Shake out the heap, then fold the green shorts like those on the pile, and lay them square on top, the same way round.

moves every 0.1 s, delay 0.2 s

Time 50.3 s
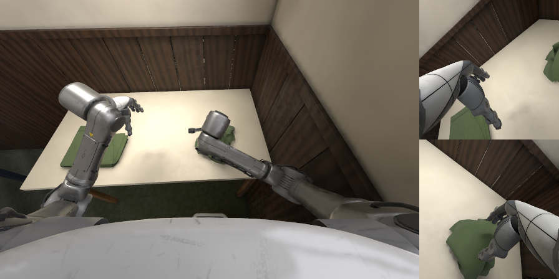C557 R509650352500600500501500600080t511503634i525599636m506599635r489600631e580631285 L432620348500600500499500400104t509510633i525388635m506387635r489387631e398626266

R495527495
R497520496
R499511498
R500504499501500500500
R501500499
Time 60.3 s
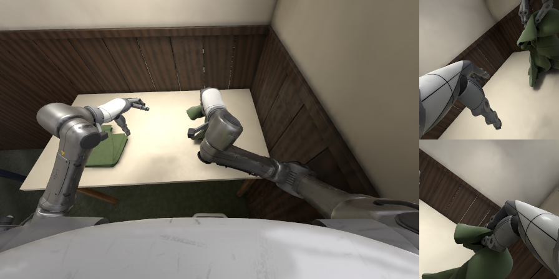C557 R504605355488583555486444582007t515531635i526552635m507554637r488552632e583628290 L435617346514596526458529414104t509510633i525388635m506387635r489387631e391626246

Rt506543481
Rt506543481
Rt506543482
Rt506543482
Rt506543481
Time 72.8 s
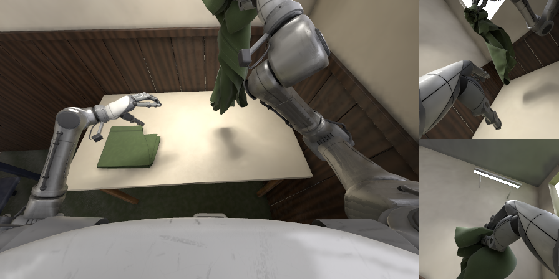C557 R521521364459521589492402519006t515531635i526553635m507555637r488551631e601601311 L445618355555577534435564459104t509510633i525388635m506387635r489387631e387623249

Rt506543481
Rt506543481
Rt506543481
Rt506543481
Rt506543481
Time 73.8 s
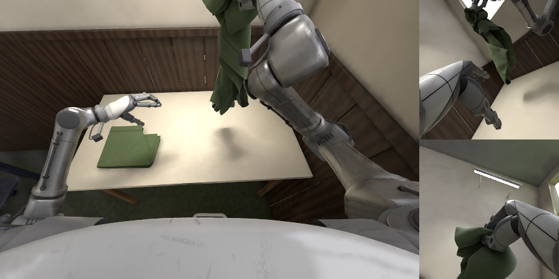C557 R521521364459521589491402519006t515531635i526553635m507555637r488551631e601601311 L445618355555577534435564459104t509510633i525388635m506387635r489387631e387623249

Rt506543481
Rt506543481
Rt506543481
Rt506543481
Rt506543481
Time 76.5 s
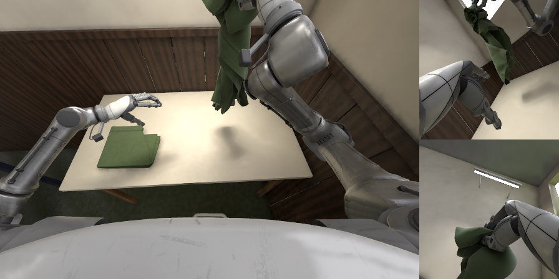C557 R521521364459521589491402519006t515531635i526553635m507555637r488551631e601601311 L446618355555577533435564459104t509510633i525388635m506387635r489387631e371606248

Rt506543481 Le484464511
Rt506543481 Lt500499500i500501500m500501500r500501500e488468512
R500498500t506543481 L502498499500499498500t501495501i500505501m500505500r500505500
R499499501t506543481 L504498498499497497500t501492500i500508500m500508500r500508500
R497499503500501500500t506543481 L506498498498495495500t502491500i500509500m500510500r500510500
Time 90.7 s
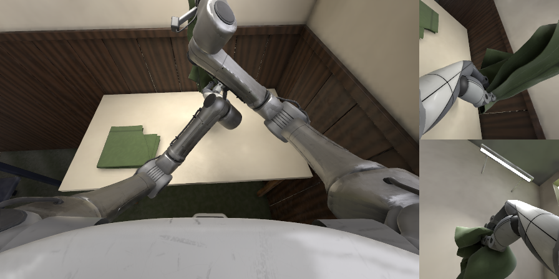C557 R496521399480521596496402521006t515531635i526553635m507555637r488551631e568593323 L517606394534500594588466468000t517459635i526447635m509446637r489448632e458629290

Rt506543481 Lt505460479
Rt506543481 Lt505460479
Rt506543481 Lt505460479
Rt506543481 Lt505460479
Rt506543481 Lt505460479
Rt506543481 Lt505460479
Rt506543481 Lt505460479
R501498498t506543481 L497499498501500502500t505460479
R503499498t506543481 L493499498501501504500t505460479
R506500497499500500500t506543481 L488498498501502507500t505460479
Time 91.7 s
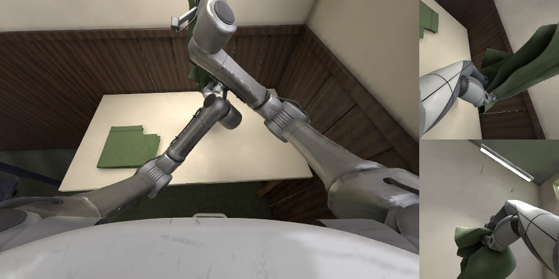C557 R496521399480521596496402521006t515531635i526553635m507555637r488551631e568593323 L517606394534500594588466468000t517459635i526447635m509446637r489448632e458629290

R508500496t506543481 L483497498502502510500t505460479
R509501496499500499500t506543481 L480496498503503513500t505460479
R511503497498500499500t506543481 L478496497503504514500t505460479
R512503497498500499500t506543481 L477495497503504515500t505460479
R512504496498500499500t506543481e512501498 L478494497503504515500t505460479
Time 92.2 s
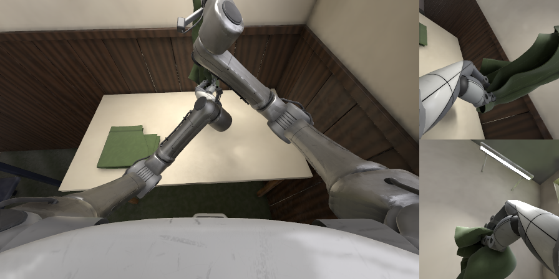C557 R500522398480523595495403523006t515531635i526553635m507555637r488551631e571594323 L508606393538504592592484463000t517459635i526447635m509446637r489448632e449630290

R512504496498501500500t506543481e512501498 L479494497503504515500t505460479
R512505496498501500500t506543481 L479493497503504515500t505460479
R513506496498500499500t506543481 L479492497503504515500t505460479e464488505
R513506497497500499500t506543481 L480492497503504515500t505460479e465486505
R513506497497500499500t506543481 L481492497503504515500t505460479
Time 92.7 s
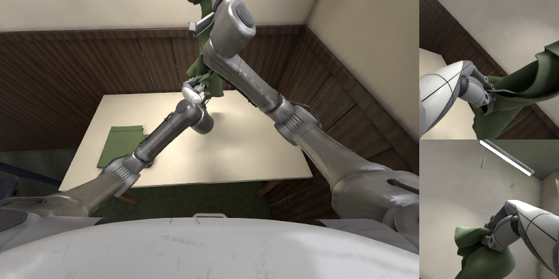C557 R506526397481528594494404527006t515531635i526553635m507554637r488551631e577595321 L497603392543511590589512456000t517459635i526447635m509446637r489448632e430627290

R513506496497500499500t506543481 L481490496503504515500t505460479
R514508496497500500500t506543481 L481488496503504515500t505460479
R514509497496500500500t506543481 L480487496503504515500t505460479
R515510497496500499500t506543481 L480486496503504515500t505460479
R516511497496500498500t506543481 L480484496503504515500t505460479
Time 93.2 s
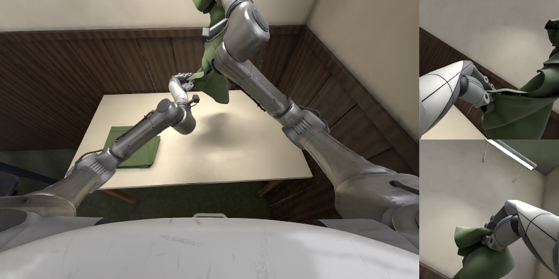C557 R514531396480534592493406533006t515531635i526553635m507554637r488551631e584597319 L486599391545519587578539451000t517459635i526447635m509446637r489448632e411619291

R516512497496501499500t506543481 L480482495503504515500t505460479
R516512497496501499500t506543481 L480481495503504515500t505460480
R516514497496500499500t506543481e517504492 L482479495503504515500t505460480
R516515496496500499500t506543481e518504491 L484478495503504515500t505460479
R515516497496500499500t506543481e515505491 L487477495503504515500t505460479
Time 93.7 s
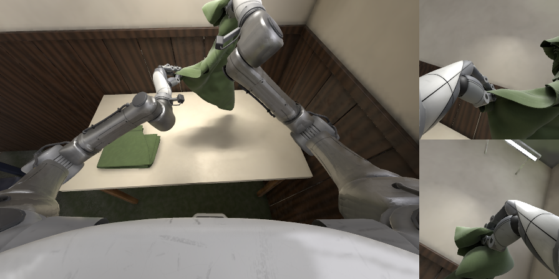C557 R522538395482541589492409540006t515531635i526553635m507554637r488551631e592600315 L475590389545528585560562449000t517459635i526447635m509446637r489448632e392606291

R515516497496500499500t506543481e514506490 L488476496503504515500t505460479
R514517497496500499500t506543481e513506490 L492476496503504515500t505460479
R513518497496500499500t506543481e512506490 L495475495503504515500t505460479
R512519496495500499500t506543481e511506490 L498474495503504515500t505460479
R511520496495500499500t506543481e511505490 L500473495503504515500t505460479
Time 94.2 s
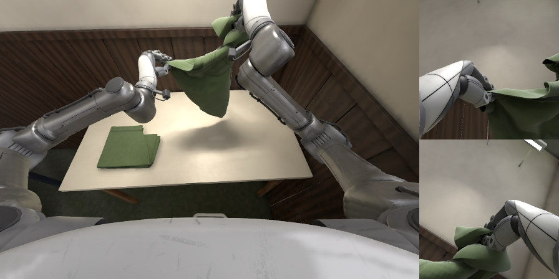C557 R529548394482548586490412547006t515531635i526553635m507554637r488551631e600603310 L468578387542535584536579449000t517459635i526447635m509446637r489448632e378587292

R509520497495500499500t506543481 L502474496502504514500t505460479e490443511
R508518497495500499500t506543481 L504476496502504512500t505460480e493416517
R508518497496500499500t506543481e504501495 L502476497502503511500t505460480e500405516
R508518497496500499500t506543481e506506491 L500476497501502511500t505460479e508408510
R507517497496500499500t506543481e505506491 L500476497501502511500t505460479e515414506
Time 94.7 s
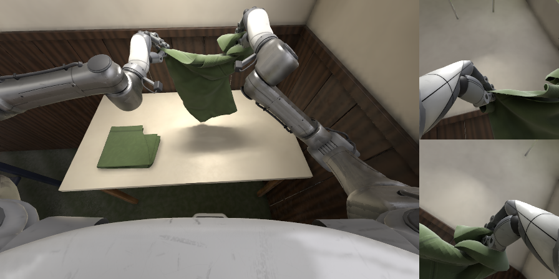C557 R534560393483556581489417555006t515531635i526553635m507554636r488551631e606606304 L469566385538541583511587452000t517459635i526447635m509446637r489448632e372558297

R506517496497500499500t506543481e506505491 L501476496501503511500t505460479e520419502
R506519496497500499500t506543481 L501475496501503511500t505460479e526421498
R506520497496500499500t506543481 L500474497501502511500t505460479e530427494
R505516497496500499500t506543481 L500477497501501509500t505460479e527442493
R504511498t506543481 L500483497500500507500t505460479e521461494
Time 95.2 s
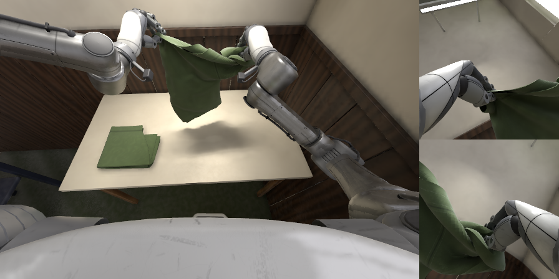C557 R537571392484562577488421560006t515531635i526553635m507554636r488551631e609610299 L468554385534545583491589455000t517459635i526447635m509446637r489448632e380512299

R502506499499500499500t506543481 L499490498500500504500t505460479e512479497
Rt506543481 Lt505460479
R500500499t506543481 Lt505460479
Rt506543481 Lt505460479
Rt506543481 Lt505460479
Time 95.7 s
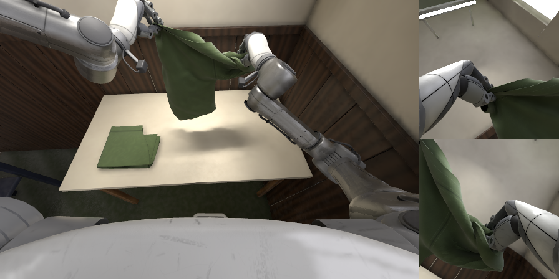C557 R538576392484564575487423563006t515531635i526553635m507554636r488551631e610611297 L468548384531547583484588456000t517459635i526447635m509446637r489448632e388494296

Rt506543481 L500498498t505460479
Rt506543481 Lt505460479
Rt505540483i494481490m499488493r501499499 L500498498t505460479
R501500499499500499500t501519494i498502500m500507500r500514503 L500496498t505460479e507493501
R502499499498500499500t497488500i503532503m500529502r500534503 L501494497t505460479e514484500
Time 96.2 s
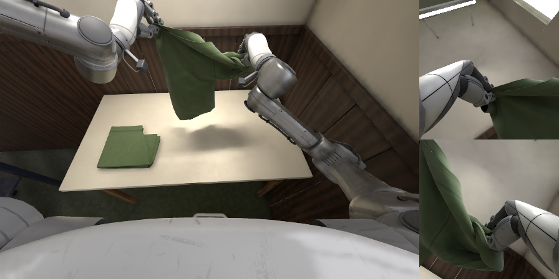C557 R538576391484564575488423563006t515531635i526553635m507554636r488551631e610612297 L468548384531547583484588456000t517459635i526447635m509446637r489448632e388494296

R503498498496500498500t495471499i501539501m499541500r500544500 L503491496t505460479e523476500
R503498498495500498500t494464499i499533498m498531498 L505490495t505460479e535466501
R502498498495500499500t496476498i497520496m498516497 L505488495t505460479e551457500
R502498498494500499500t499493499i499508498m498507498r500505499 L503486496t505460479e556458498
R502498498493499498500t500501500 L502488497t505460479e542471497
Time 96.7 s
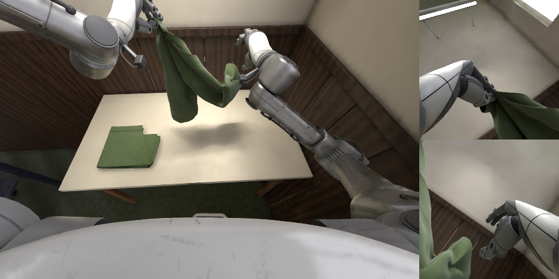C557 R539576391485569571486428568074t511504634i525594637m507595636r489597632e611609299 L469545383531547583484588456000t517459635i526447635m509446637r489448632e398483295

R501497498494499498500m500502500 L502492497t505460479e525485499
R499498498 Lt505460479e512495502
Rt500501500 L499499498t505460479
Lt505460479
Lt505460479
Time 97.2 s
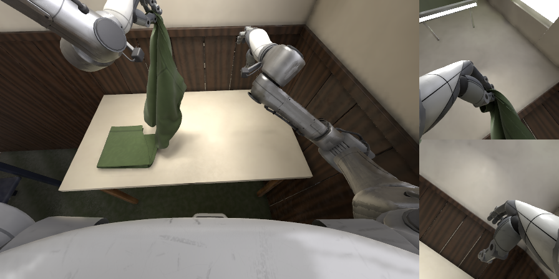C557 R539576391486575564484434574081t511502633i525599635m506599635r489599632e612604302 L469541383531547583484588456000t517459635i526447635m509446637r489448632e415469293

Lt505460479
Lt505460479
Lt505460479
Lt505460479
Lt505460479
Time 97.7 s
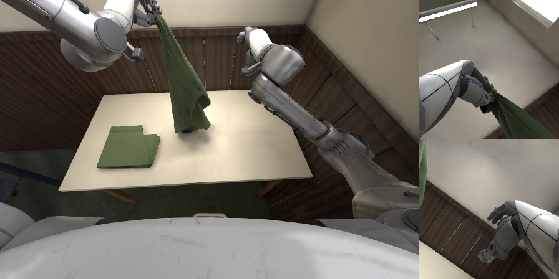C557 R539576391487575564484434574081t511503633i525599635m506599635r489599632e612604302 L469541383531547583484588456000t517459635i526447635m509446637r489448632e415469293

Lt505460479
Lt505460479
Lt505460479
Lt505460479
Lt505460479
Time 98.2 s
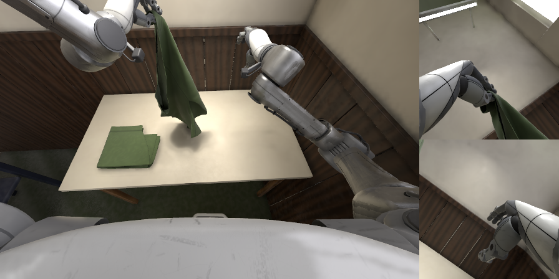C557 R539576391487575564484434574081t511503633i525599635m506599635r489599632e613604302 L469541383531547583484588456000t517459635i526447635m509446637r489448632e416469293

Lt505460479
Lt505460479
Lt505460479
Lt505460479
Lt505460479
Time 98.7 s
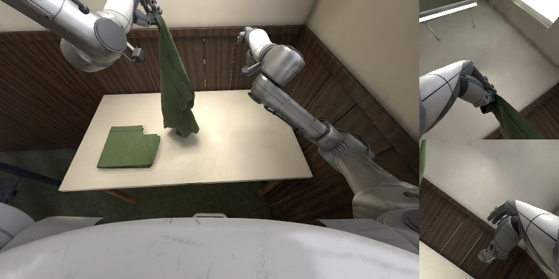C557 R539576391487575564484434574081t511503633i525599635m506599635r489599632e613604302 L469541383531547583484588456000t517459635i526447635m509446637r489448632e415469293

Lt505460479
Lt505460479
Lt505460479
Lt505460479
Lt505460479
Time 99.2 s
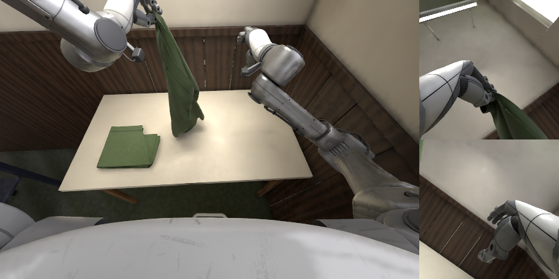C557 R539576391487575564484434574081t511503633i525599635m506599635r489599632e613604302 L469541383531547583484588456000t517459635i526447635m509446637r489448632e415469293

Lt505460479
Lt505460479
Lt505460479
Lt505460479
Lt505460479
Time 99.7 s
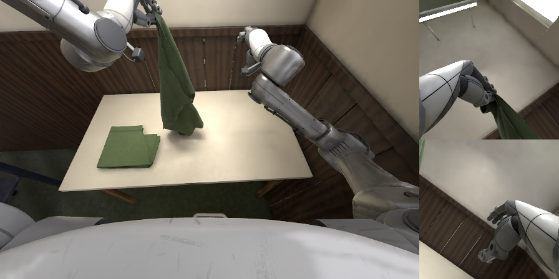C557 R539576391487575564484434574081t511503633i525599635m506599635r489599632e613604302 L469541383531547583484588456000t517459635i526447635m509446637r489448632e416469293

R501499498 Lt505460479
R505500496500499500500 Lt505460479
R511503494500498500500 Lt505460479
R518506491500496500500 Lt505460479
R524507488500494500500 Lt505460479
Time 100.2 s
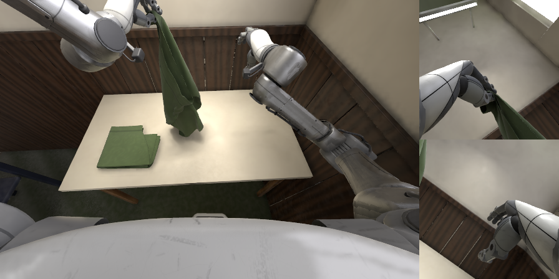C557 R540576390486575564483434574081t511503633i525599635m506599635r489599632e614604301 L469541383531547583484588456000t517459635i526447635m509446637r489448632e416469293

R528511486499493499500 Lt505460479
R530514484499493499500 Lt505460479
R529516484499493500500 Lt505460479
R527517483499492499500 Lt505460479
R499497499500500500500 Lt505460479
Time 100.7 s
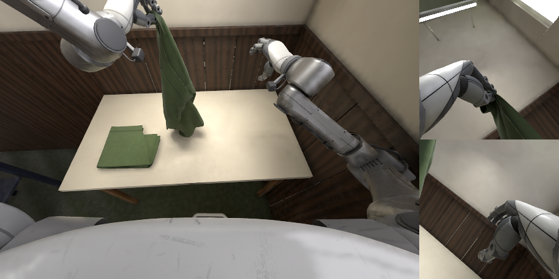C557 R554582383479576561474435572081t511503633i525599635m506599635r489599632e629603287 L469541383531547583484588456000t517459635i526447635m509446637r489448632e415469293

Lt505460479
R501499498 Lt505460479
Lt505460479
Lt505460479
Lt505460479
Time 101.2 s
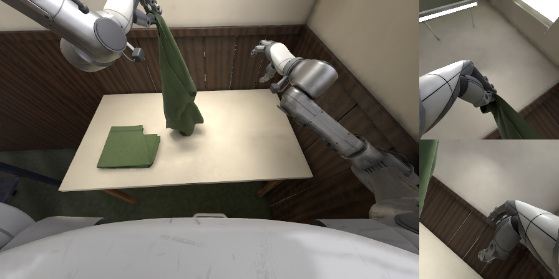C557 R554583383479577561474436572081t511503633i525599635m506599635r489599632e631603284 L469541382531547583484588456000t517459635i526447635m509446637r489448632e416469292

Re494506501 Lt505460479
Re491510501 Lt505460479
R500500498e490511501 Lt505460479
R499500499e494506501 Lt505460479
Lt505460479
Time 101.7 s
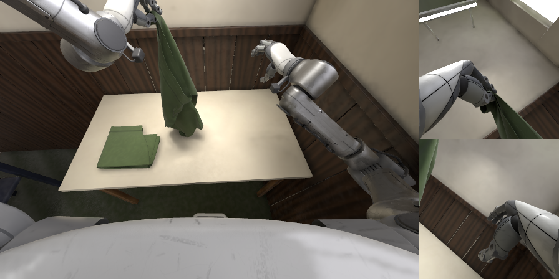C557 R554583383479576561474435572081t511503633i525599635m506599635r489599632e629605285 L469541382531547583484588456000t517459635i526447635m509446637r489448632e415469293

Lt505460479
L500499498t505460479
Lt505460479
L500490500502500499500t505460479
L497467506508500497500t505460479e488500492
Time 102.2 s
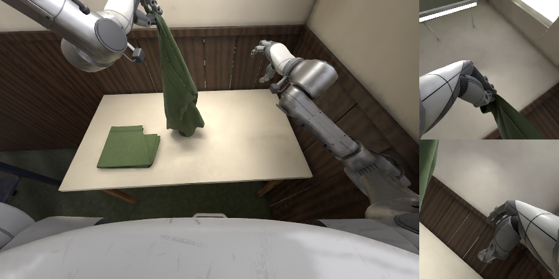C557 R554583383479576561474436572081t511503633i525599635m506599635r489599632e628607284 L469541383531547583484588456000t517459635i526447635m509446637r489448632e416469293

L493445511513500495500t505460479e479500486
L492448508512500495500t505460479e482501487
L495472502507500498500t505460479e491502495
L499492499t505460479
Lt505460479
